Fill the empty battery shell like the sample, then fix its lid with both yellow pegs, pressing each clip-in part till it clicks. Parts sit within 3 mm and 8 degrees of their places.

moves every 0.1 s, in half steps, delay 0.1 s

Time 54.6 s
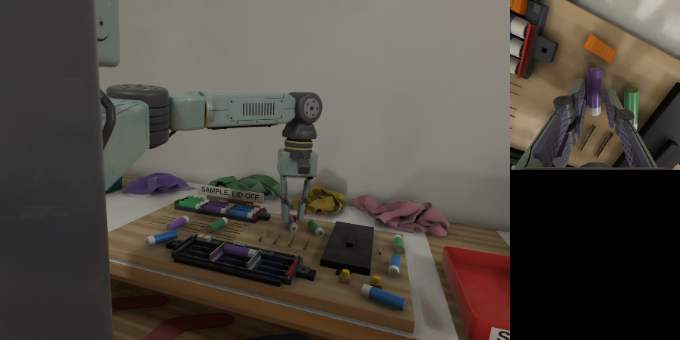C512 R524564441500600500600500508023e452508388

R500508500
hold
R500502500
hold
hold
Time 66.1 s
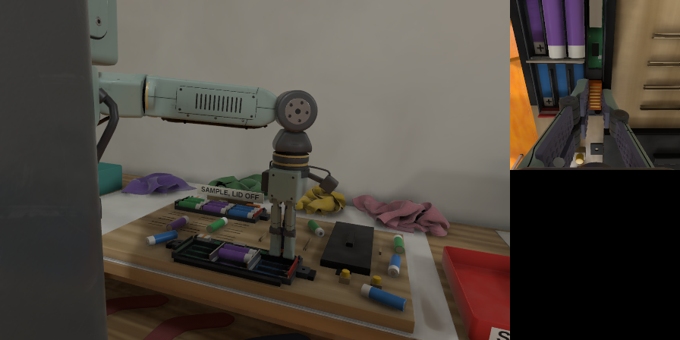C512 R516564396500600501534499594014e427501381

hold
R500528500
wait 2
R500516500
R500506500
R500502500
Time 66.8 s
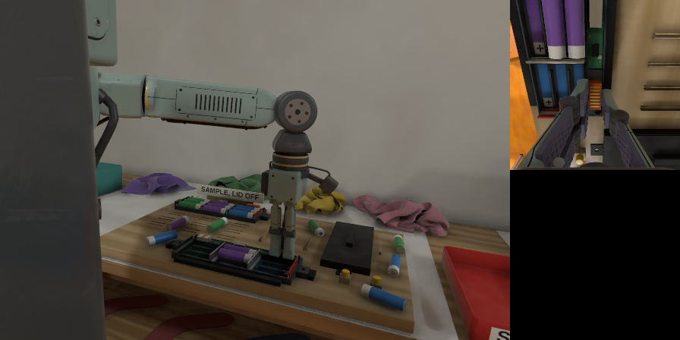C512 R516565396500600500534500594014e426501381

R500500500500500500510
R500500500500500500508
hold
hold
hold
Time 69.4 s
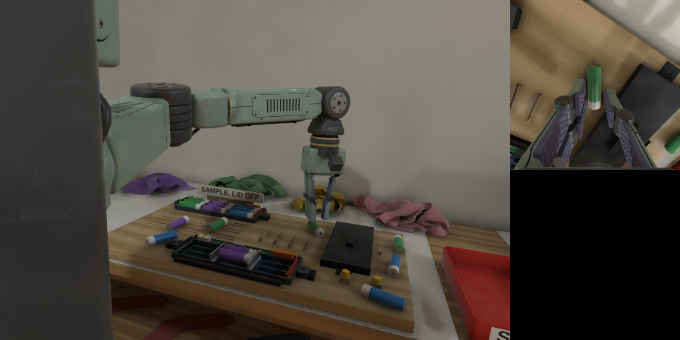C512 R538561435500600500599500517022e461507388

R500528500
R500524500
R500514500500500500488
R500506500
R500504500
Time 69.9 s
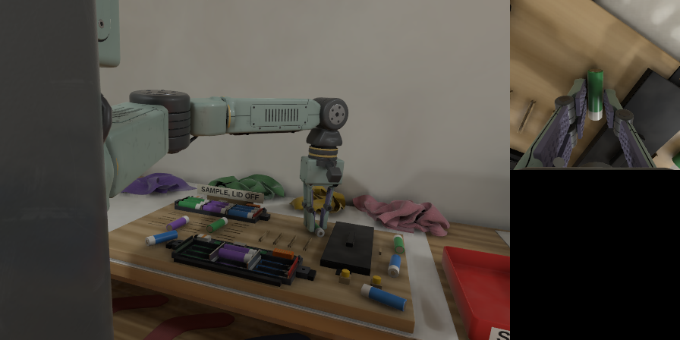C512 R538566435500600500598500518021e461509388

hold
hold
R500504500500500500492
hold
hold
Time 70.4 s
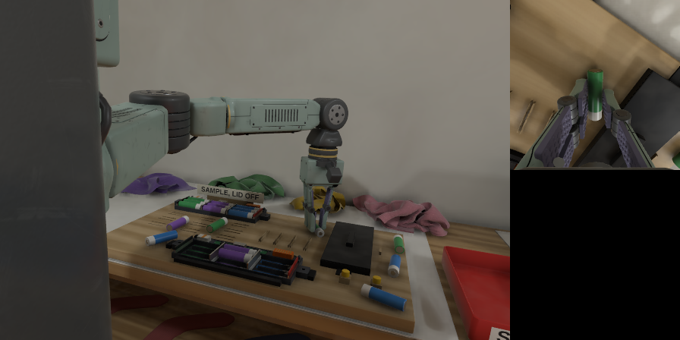C512 R538566435500600500598500518017e461509388

R500488500
R497472497500498500500
R483458489503490497500
R462458480505482497500
R434472467509468495500
R412488453513456493500
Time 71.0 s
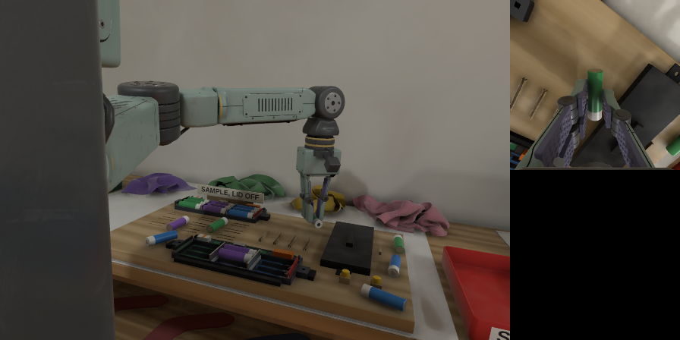C512 R534559433501600503597498524017e455505387

R397498443514450488500
R391500438514446486500
R386500437514444486500
R385500436514444483500e358502427
R390500439512446482500
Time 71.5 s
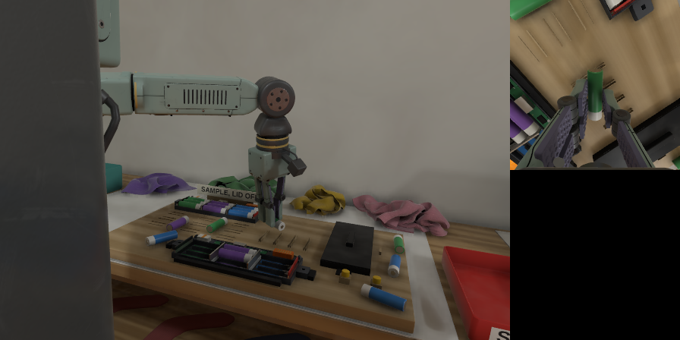C512 R508558419507598519576482563017e418501377

R393500442511448480500
R403500448509454482500
R423502459508464483500
R450508473504476488500
R468512482502484491500
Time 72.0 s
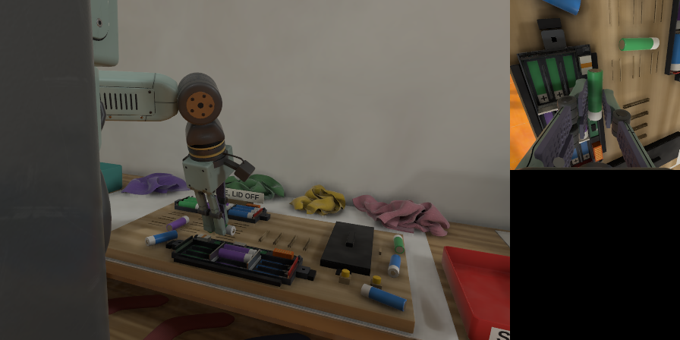C512 R482558405512594533540465585017e389504355

R485510493500492497500
R494506498
R500502500
hold
hold
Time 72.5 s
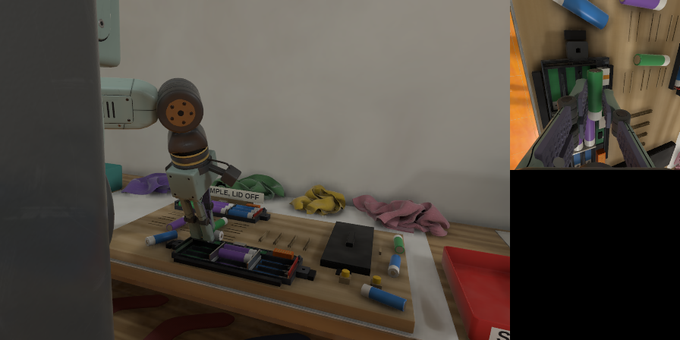C512 R478560402513593535532463587017e385506350

R498506499
R498512499
R498518499
R500520500
R500518500
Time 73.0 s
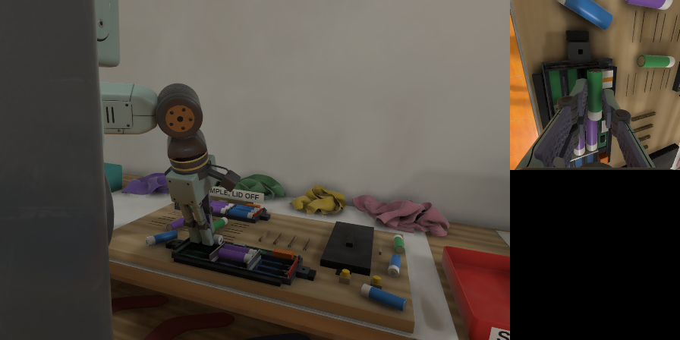C512 R478562402513593535532463587017e385507350

R500512500501500498510
R500506500500500500506
hold
hold
hold
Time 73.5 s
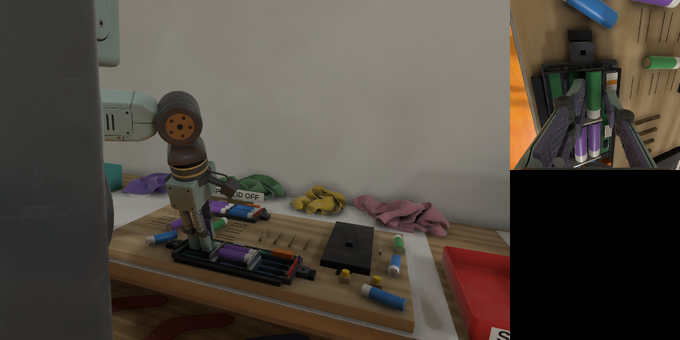C512 R478565402513593535532463587023e385509350

hold
R499492502488500506500
R499486502473500512500
R501486496460500514500
R499490489456500516500
R497498488464500512500
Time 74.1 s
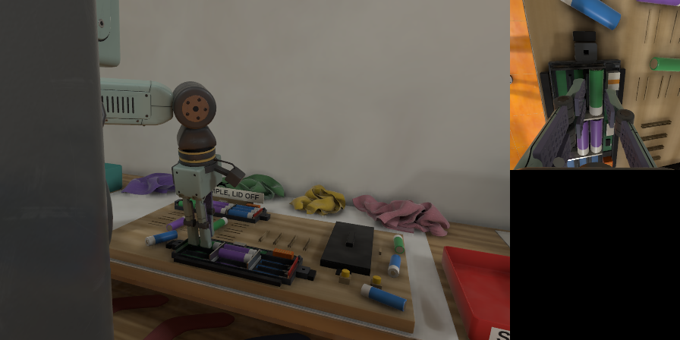C512 R478562402506599515534484593023e390504356

R498506490477500510500
R498512496489500504500
R500512500
R500512500
R498512499
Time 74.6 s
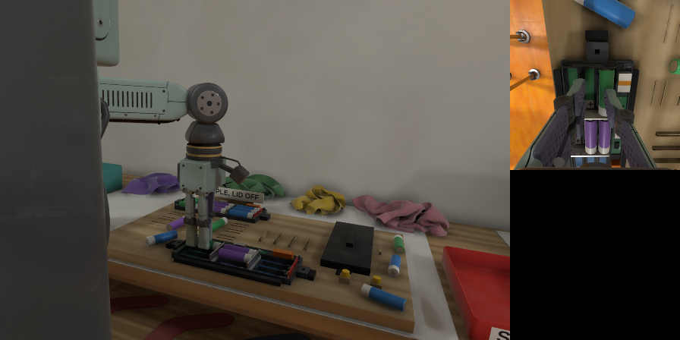C512 R477563400500600500535500594023e395503362

R498512499
hold
hold
R498498499
R499482502499496502500
R503470515499480502500
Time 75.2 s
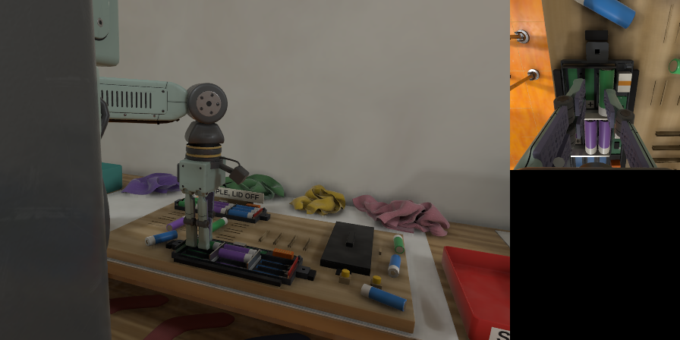C512 R477563400500600501535499594023e395503361

R505466532500458500500
R507478552500434500500
R508492563500416500500
R510500570500408500500
R510500574501404498500
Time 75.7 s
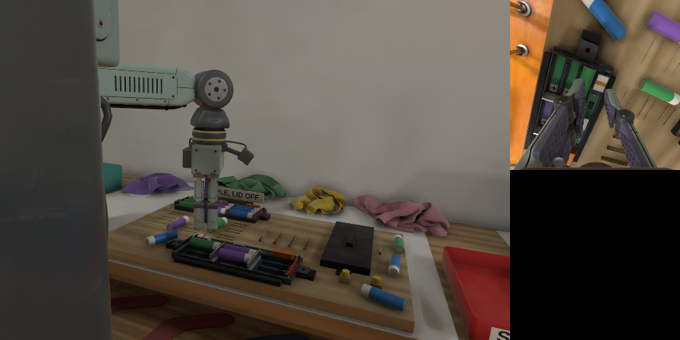C512 R478557408500600500500500600023e400498365

R509500572501406498500
R509500569502408501500
R508502563502418501500
R507504552503432500500
R504510534503454500500
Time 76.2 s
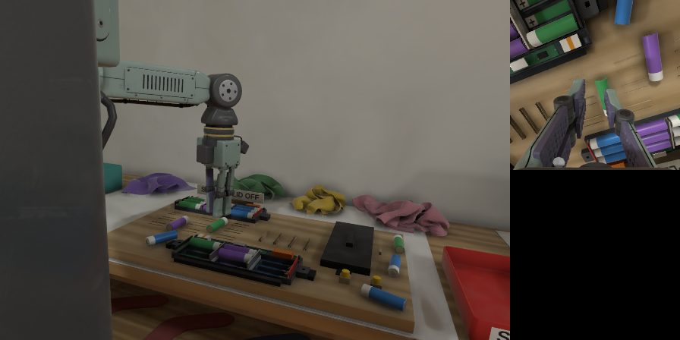C512 R481557427500600499425500566023e411494371

R502514520500472500500
R501514508500488500500
hold
hold
hold
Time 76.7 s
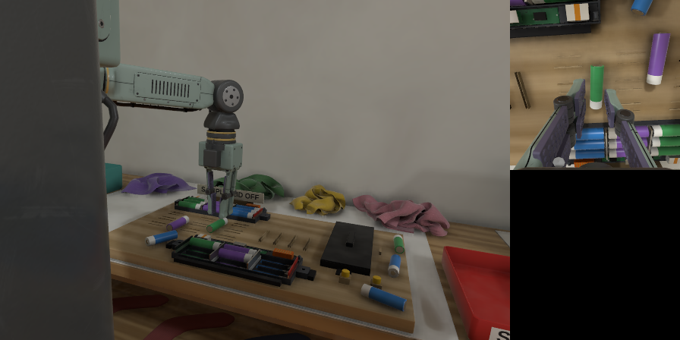C512 R481560433500600500409500540023e414495373

hold
R497508500500502500500
R496516502500504500500
R496526502
R497528500
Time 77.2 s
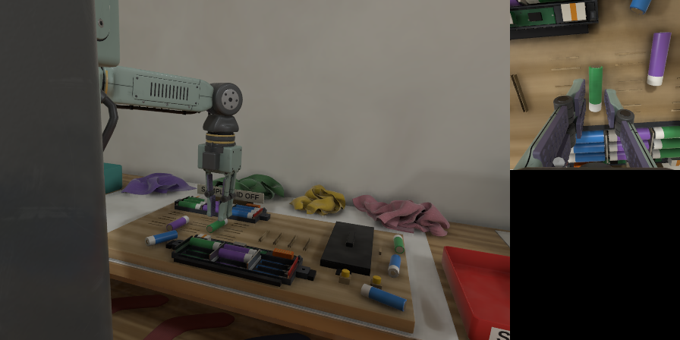C512 R481562433500600500409500542023e413496373

R500524500
R500516500500500500487
hold
R500504500
hold
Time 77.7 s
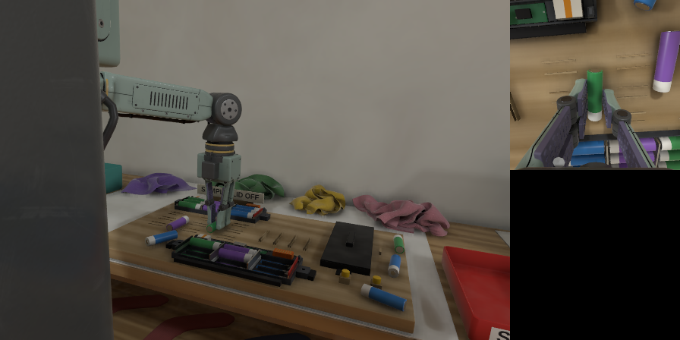C512 R481566433500600500409500542018e413498374

hold
R500502500500500500492
hold
hold
R500486500e497500497
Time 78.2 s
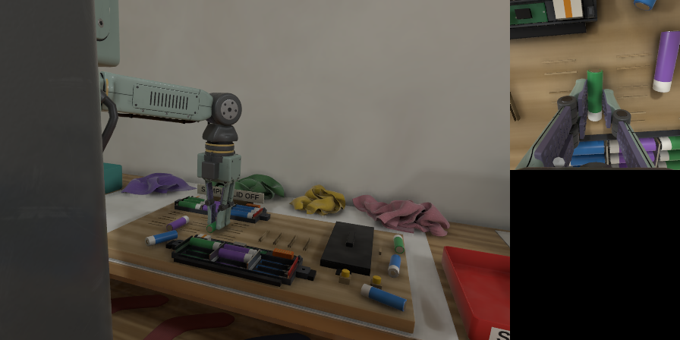C512 R481566433500600500409500542017e413498374

R500470497503504500500
R498458486504516498500
R495458471507534498500
R493472451513558500500
R491490434518578499500
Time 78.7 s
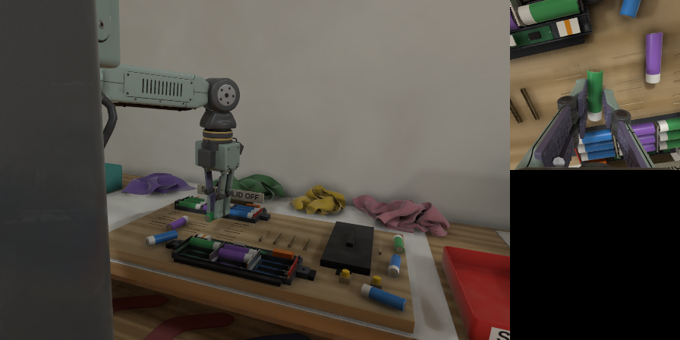C512 R480558429501600504418499557017e410496371

R490498423522592502500
R488500419522596505500
R491500418524594509500
R490500420524594512500
R491500428523582513500
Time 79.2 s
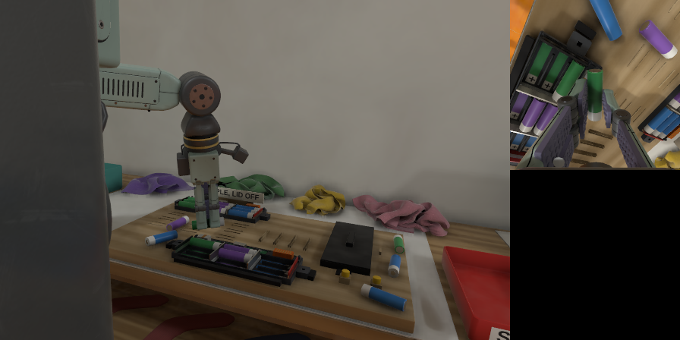C512 R478558411507598520478482596017e393496357

R492502443518564512500
R496508463512544510500
R498512478508528506500
R499510489503514503500
hold
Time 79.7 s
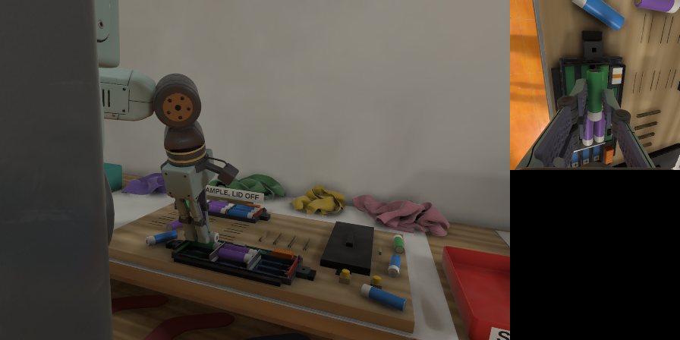C512 R476559398511594531532467589017e385498347

hold
hold
hold
R499508502
R499514502500498500500
R500520500
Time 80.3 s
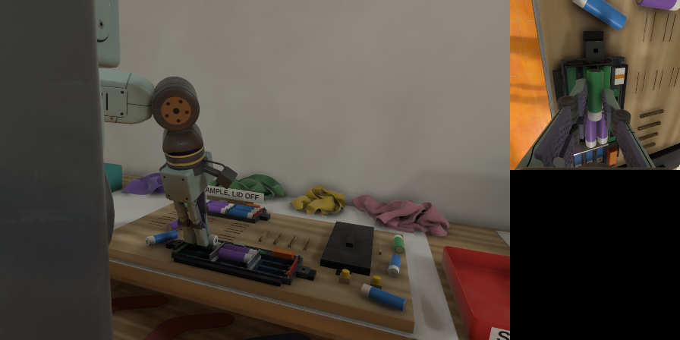C512 R476561397512594531533467588017e384498347

R500522500
R498518499
R500512500500500500510
R500504500500500500506
R500502500
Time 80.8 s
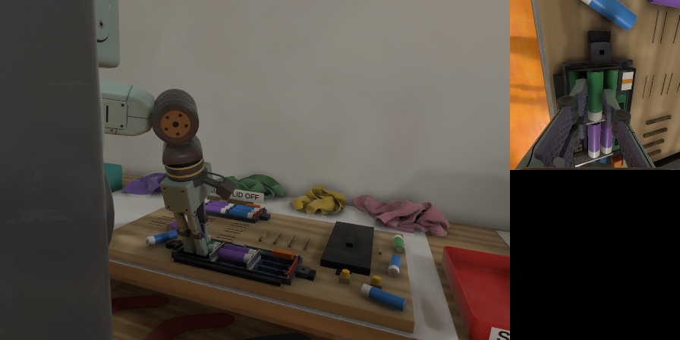C512 R476565397511594531532467589017e384500347

hold
hold
hold
R500494500488500506500
R500486500474500510500
R498484496463500514500
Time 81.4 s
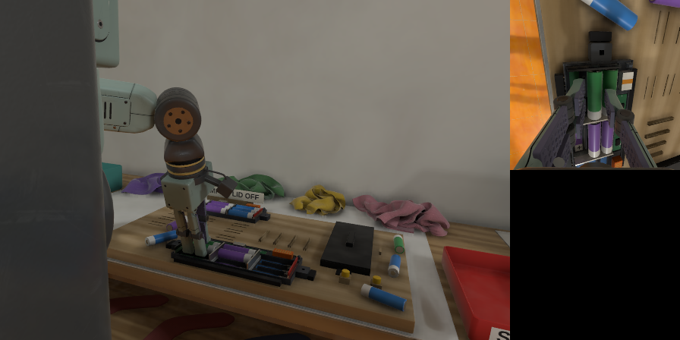C512 R476564397509596526533472590023e385500348

R496488489460500514500
R497498488470500512500
R498506490481500508500
R497512495
R498514499497500500500
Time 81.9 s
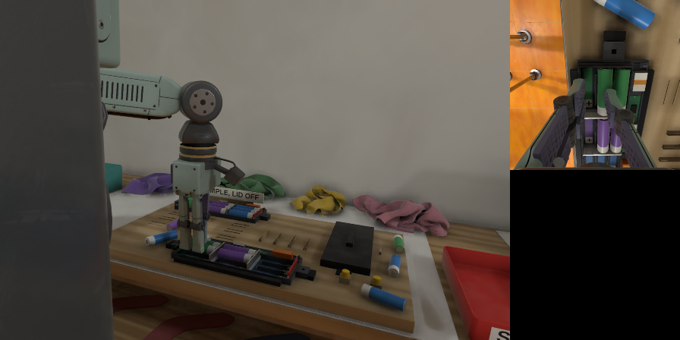C512 R475563395500600501534499594023e393496357

R500514500
hold
R498512499
hold
hold
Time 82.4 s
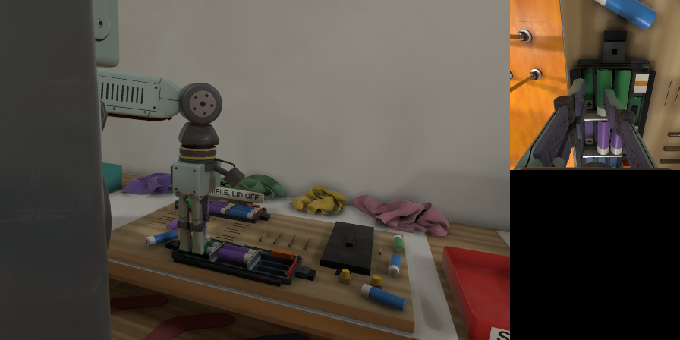C512 R475563395500600501534499594023e393497357

R500496497
R497482500499496502500
R492468519499478502500
R483466537500456500500
R475480557500434500500
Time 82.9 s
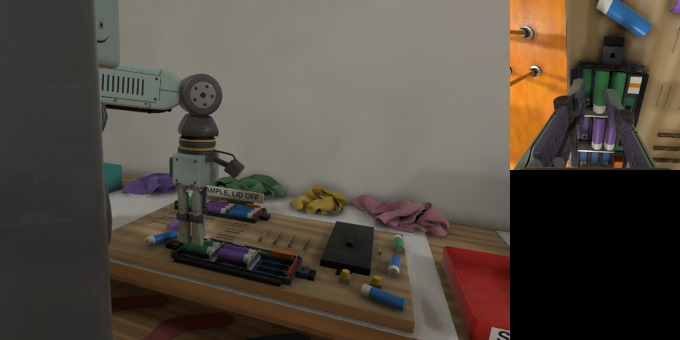C512 R474559398500600500524500597023e394494357

R468494572500416500500
R465500582500406500500
R464500584502402501500
R465500582502402501500
R466500578503406500500
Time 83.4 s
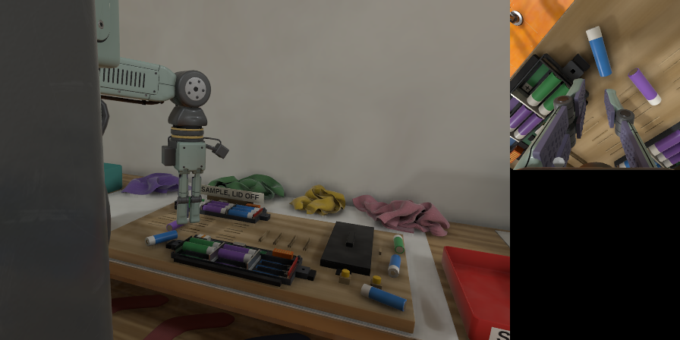C512 R466557417500600499448500586023e397490358

R471502569503418500500
R475504557502434501500
R483510540502454501500
R488514524502472501500
R496512512503486500500
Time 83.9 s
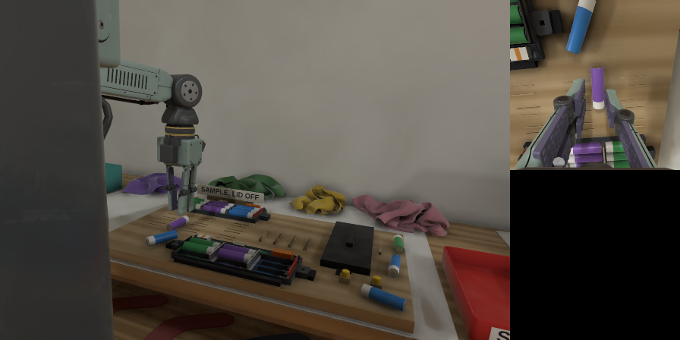C512 R459559432500600499409500541023e402489362

hold
R500502500500500500500
hold
hold
hold
R501508498500502500500
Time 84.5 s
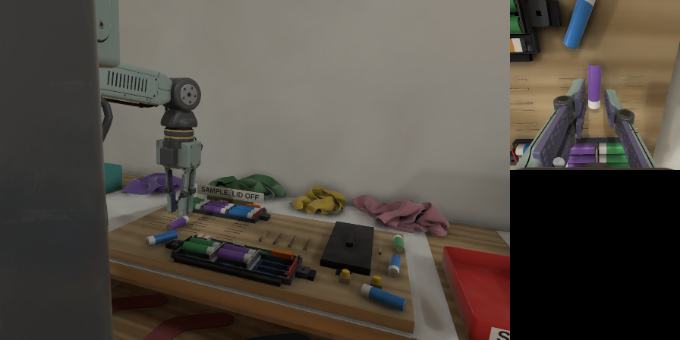C512 R459560433500600500407500537023e402490363

R501516498
R501526498500502500500
R500528500
R500522500
R500514500500500500487
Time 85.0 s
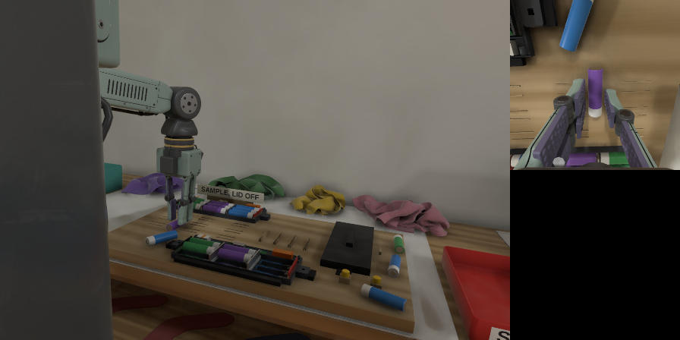C512 R459565432500600500408500538023e402492363

R500508500
hold
R500502500
hold
R500502500500500500492
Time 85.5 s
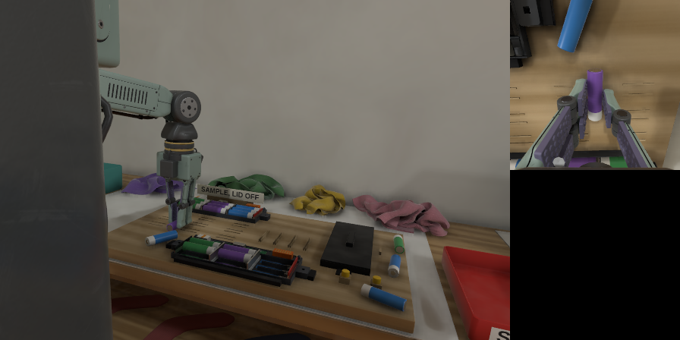C512 R459566432500600500408500538017e401493364

hold
hold
R498486499
R501468496501502498500
R512458482504518498500
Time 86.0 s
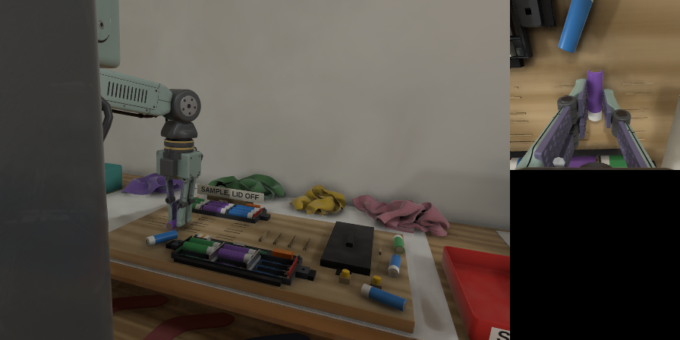C512 R459565432500600500408500538017e401493364

R527458463508536499500
R547472435513562500500
R560488415516582500500e468500469
R569500401519594502500
R574502395520598503500
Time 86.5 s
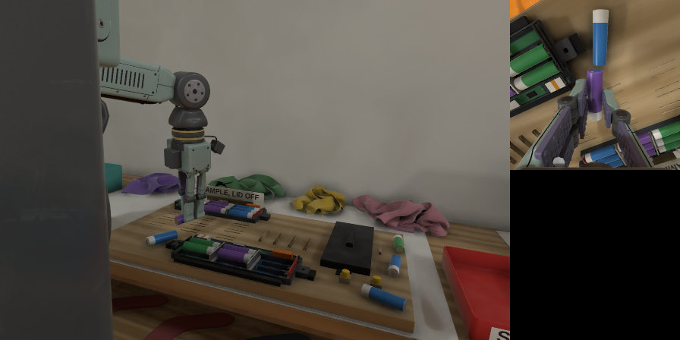C512 R469558417503599510437494578017e397488357

R574500395522596508500e483520492
R570500400522594510500e491532505
R561500411521584512500e501522511
R553502425517570511500
R537506448511548509500
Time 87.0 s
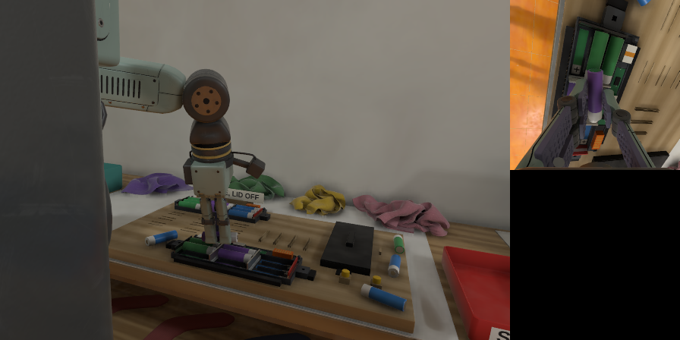C512 R486558394509596525508474596017e393492355

R521512471508528506500
R508512486503514503500
R504506495
hold
hold
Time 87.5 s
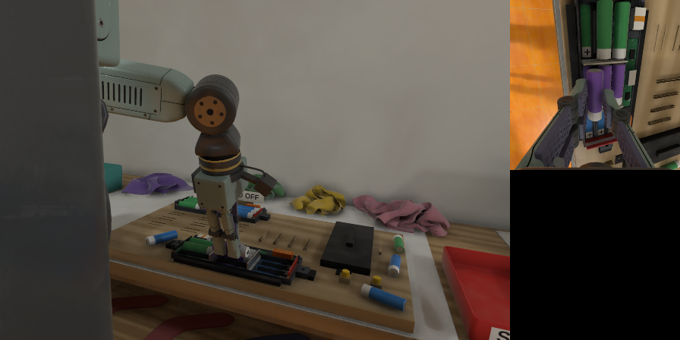C512 R491560386511595529534469589017e395492358

hold
R500506500500498500500
R498512499
R500518497500498500500
R500522500
R500518500
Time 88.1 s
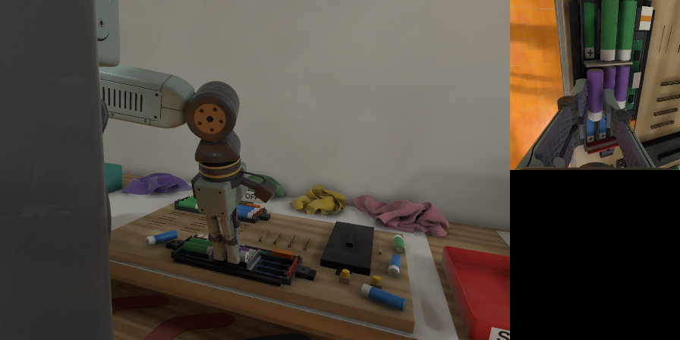C512 R491562386510595529532469590017e395493358

R500512500500500500510
R500504500500500500506
hold
hold
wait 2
R499492502488500506500
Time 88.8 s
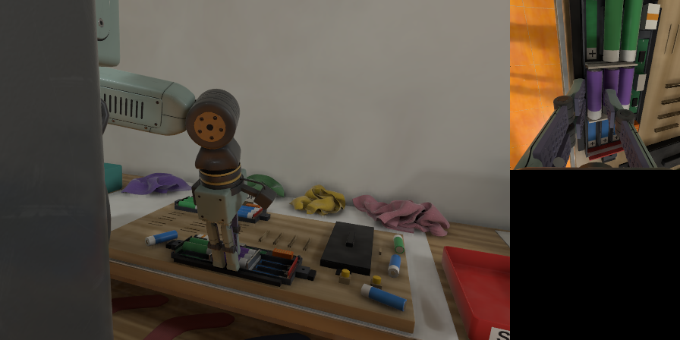C512 R491565386510595529532469589023e396494359

R500486500477500510500
R499484494467500512500
R496490486464500512500
R496498486471500510500
R498508490482500506500
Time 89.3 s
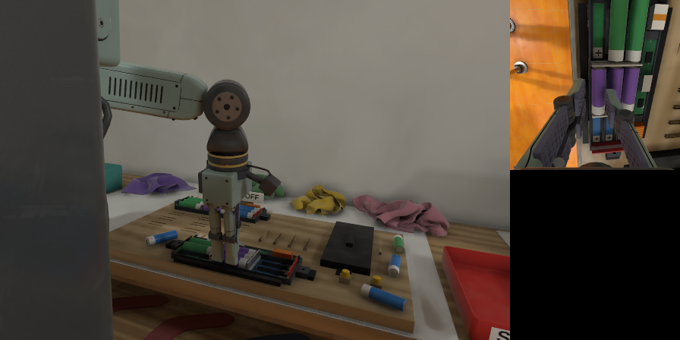C512 R491562385503600508534491594023e400493363

R498512496492500504500
R498512499
R498512499
R498514499
hold
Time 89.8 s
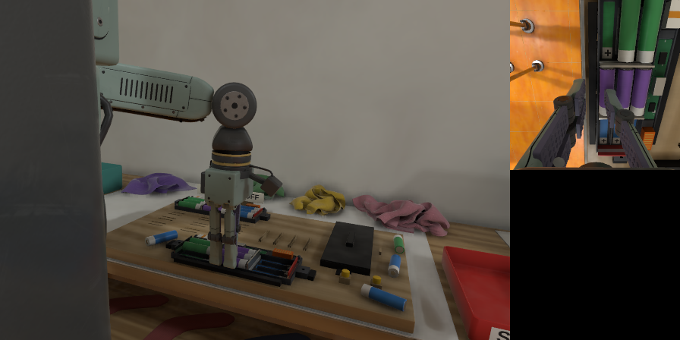C512 R490563383500600501534499594023e402494365

hold
R498496499
R504482498497502500500
R530470504499520502500
R563468507500540500500
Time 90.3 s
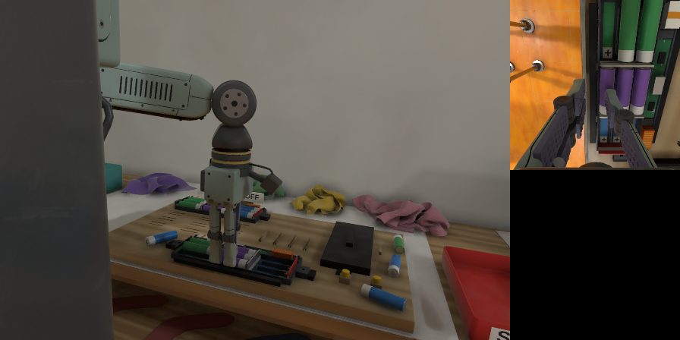C512 R491562383500600500535500594023e402493365

R598480512500562500500
R621492515500578500500
R631500516500584500500
R635500514500586500500
R637500515500586500500
